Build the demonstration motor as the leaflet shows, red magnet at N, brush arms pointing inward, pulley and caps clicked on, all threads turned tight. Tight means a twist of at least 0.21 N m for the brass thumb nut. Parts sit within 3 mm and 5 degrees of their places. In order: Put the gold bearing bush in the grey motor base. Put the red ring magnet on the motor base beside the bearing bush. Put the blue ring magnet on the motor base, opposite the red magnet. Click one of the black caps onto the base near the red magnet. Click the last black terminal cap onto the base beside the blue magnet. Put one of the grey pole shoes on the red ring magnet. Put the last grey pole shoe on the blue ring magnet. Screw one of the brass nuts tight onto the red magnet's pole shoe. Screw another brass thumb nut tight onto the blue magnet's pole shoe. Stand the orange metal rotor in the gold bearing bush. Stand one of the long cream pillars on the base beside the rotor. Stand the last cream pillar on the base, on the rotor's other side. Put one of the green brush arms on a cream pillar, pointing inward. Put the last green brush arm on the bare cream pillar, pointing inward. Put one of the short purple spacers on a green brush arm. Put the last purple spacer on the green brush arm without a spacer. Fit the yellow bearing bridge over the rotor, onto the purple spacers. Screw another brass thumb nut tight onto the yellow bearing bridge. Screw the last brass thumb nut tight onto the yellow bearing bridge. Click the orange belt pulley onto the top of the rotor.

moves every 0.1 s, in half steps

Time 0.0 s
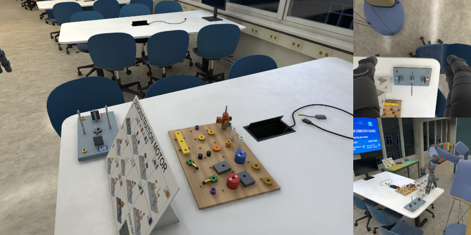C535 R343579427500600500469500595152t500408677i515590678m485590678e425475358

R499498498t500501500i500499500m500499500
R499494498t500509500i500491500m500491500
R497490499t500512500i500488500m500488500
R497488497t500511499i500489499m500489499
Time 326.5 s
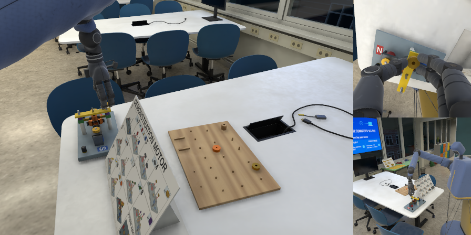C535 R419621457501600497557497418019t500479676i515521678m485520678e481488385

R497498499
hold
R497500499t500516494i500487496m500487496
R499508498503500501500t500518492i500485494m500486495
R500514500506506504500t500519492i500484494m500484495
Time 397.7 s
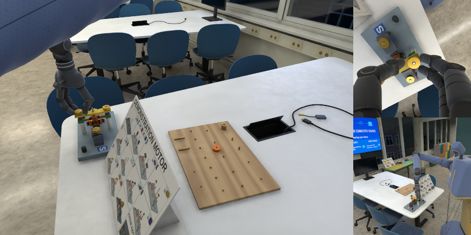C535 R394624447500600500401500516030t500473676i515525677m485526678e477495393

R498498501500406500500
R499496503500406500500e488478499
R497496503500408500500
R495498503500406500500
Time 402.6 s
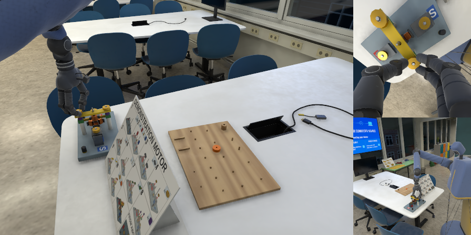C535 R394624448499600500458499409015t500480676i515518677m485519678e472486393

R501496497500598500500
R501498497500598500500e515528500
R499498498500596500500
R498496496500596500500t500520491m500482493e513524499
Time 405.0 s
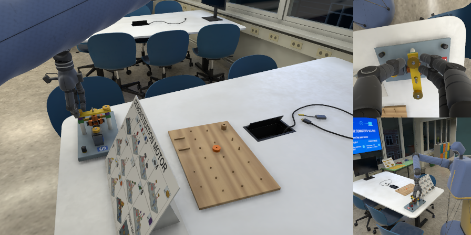C535 R394624447500600500478500597031t500473676i515526678m485526678e479500393

R500496500499406498500e493480499
R501498502500406500500
R499498503500406500500e494478496
R499498503500406500500
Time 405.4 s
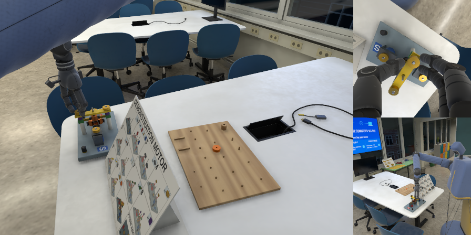C535 R394624447499600500421500561031t500473676i515526678m485526678e477495393

R498496501502406499500
R498498501502406499500e490476498
R498498501499406498500
R497496503499406498500
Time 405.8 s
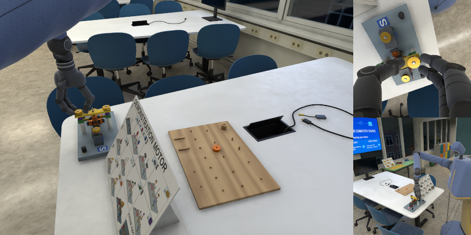C535 R394624447500600500400500498031t500473676i515526678m485526678e474490393

R497498503500406500500
R499496503500408500500e488478499
R496498502500406500500
R494498501502406499500
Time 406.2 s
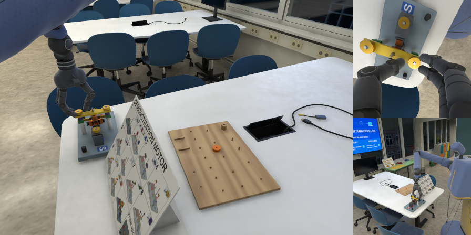C535 R394624448499600499424499435031t500473676i515526678m485526678e472485393

R494498501502406499500e485478500
R497496499501406497500
R496496500499406498500
R496498500500408500500e483478501
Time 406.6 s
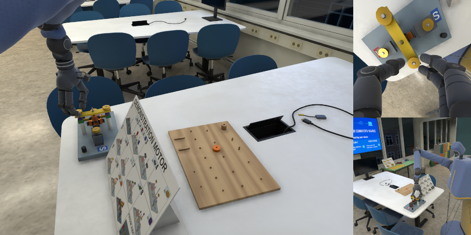C535 R394623448500600500483500402031t500473676i515526678m485526678e468480393

R494498501500408500500
R496498500500406500500
R495498498500406500500e482480499
R497498497500406500500
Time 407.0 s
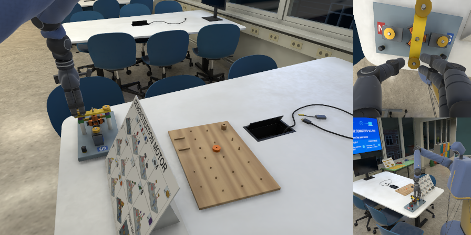C535 R393624448500600500548500412031t500473676i515526678m485526678e464475393

R494498496502406499500
R495496498502406499500e480476500
R497498497499406498500
R497496497499406498500
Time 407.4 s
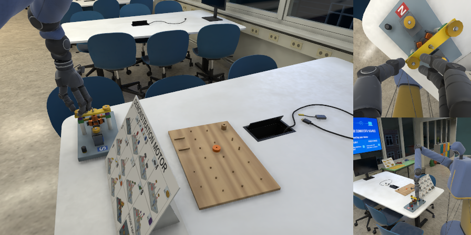C535 R393624448500600500593500463031t500473676i515526678m485526678e459469393

R497498497500408500500e479478498
R498498496500408500500
R498496496500406500500
R498496496500406500500e477478497
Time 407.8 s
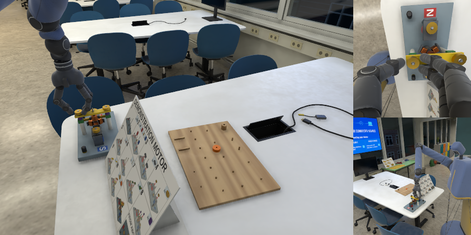C535 R393624447500600500596500530031t500473676i515526678m485526678e454464393

R498498496500410500500t500503500i500496500m500495500
R499500498500420500500t500504500i500495500m500494500
R499502498500438500500t500504500i500495500
R499500498500466500500t500504500i500495500m500494500
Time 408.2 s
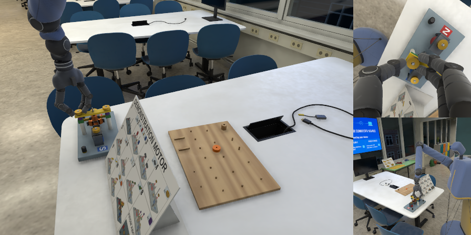C535 R393624447499600500564501577023t500476676i515522678m485521678e450460392

Rt500504500i500495500m500499500
Rt500499500i500499500m500499499
Rt500509497i500494498m500491497
Rt500517493i500488495m500485494
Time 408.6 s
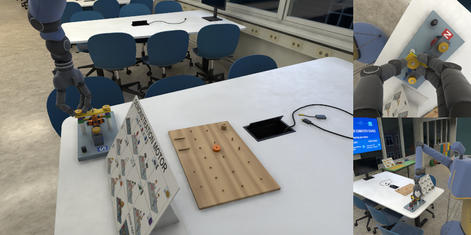C535 R393624447499600500561501580018t500478676i515519678m485520678e449460392

Rt500518492i500487494m500484494
R496498500500506500500t500518493i500486495m500484494
R496498500500538500500e508510503
R496496500500574500500i500487496
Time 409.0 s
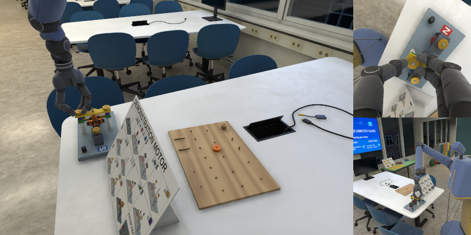C535 R393624447499600500574501567016t500480676i515518677m485519678e450460392

R496496502500594500500t500519492i500485495m500483494
R496498502500598500500t500522490i500483493m500481492e528530505
R496498502500598500500t500524489i500481492m500479492
R497496503500598500500t500523489
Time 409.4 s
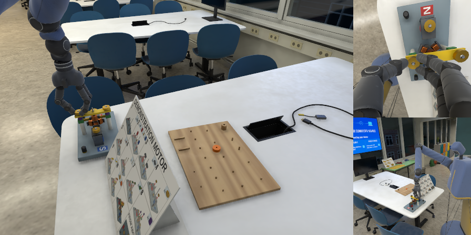C535 R393624447500600500600500504015t500480676i515518677m485518678e455465393

R497496503500598500500m500480492e528530503
R497496503500600500500i500482493
R497496503500598500500e525528502
R499496503500596500500t500522490
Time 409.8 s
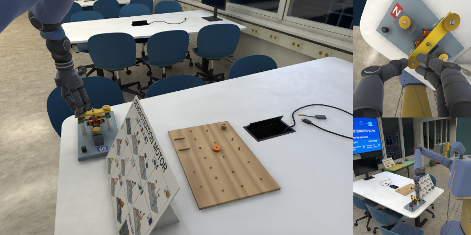C535 R393624448500600499578500437015t500480675i515518678m485518678e460471393

R499496503502598499500e524528500
R499496503502596499500
R501496502500596500500e523528498
R501496502501598502500
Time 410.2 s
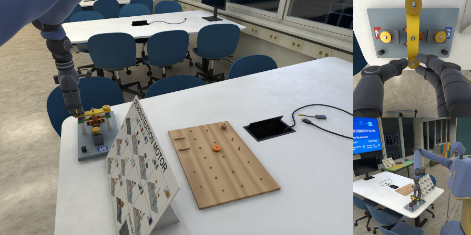C535 R393624448500600499518499402015t500480676i515518678m485518678e465477393

R501496502500596500500e523528498
R500496500500598500500
R500496500500598500500e520526500
R502496499502598499500
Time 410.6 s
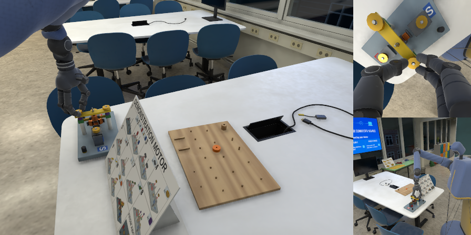C535 R394624448499600499450499413015t500480675i515518678m485518678e470483393

R502496499502598499500
R501496497500598500500t500521491i500483493m500481493e521528497
R501496497500598500500
R499496498500598500500e514524498
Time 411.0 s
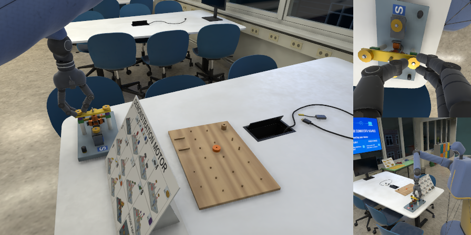C535 R394624448500600500406499467015t500480676i515518678m485519678e473488393

R498496496500598500500
R498496496500598500500e516522497
R498496496500598500500t500520491i500484493m500482492
R498496496500598500500m500482493
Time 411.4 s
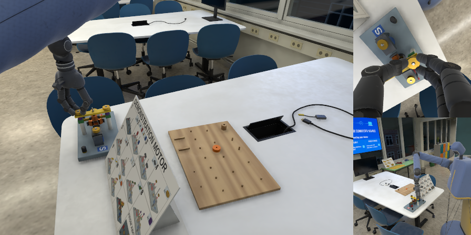C535 R394624447499600500407499537015t500480676i515518678m485518678e476493393

R497496497500596500500t500519492i500484494e512526501
R497496497500596500500
R497496497500598500500e507522501
R497496497500598500500t500515494i500488495m500486495
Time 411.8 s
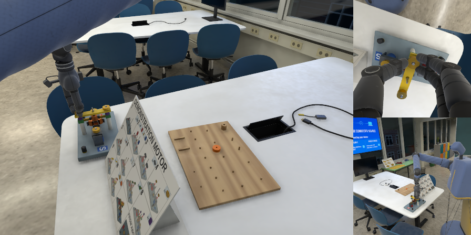C535 R394624447500600500453500588016t500480676i515518678m485518678e478498393

R495496498500598500500t500505498i500496498m500495498
R495496498500590500500t500499500i500501500m500501500e507520501
R497496497500560500500t500498500i500502500m500502500
Rt500497500i500503500m500503500
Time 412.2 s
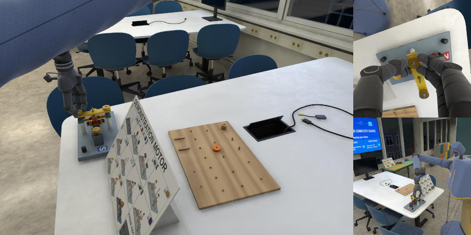C535 R393624446500600500504500600021t500478676i515521678m485521679e479502393

R497496499t500496500i500504500m500503500
Rt500496500i500505500m500505499
Ri500505500
Rt500498500i500502500m500503500
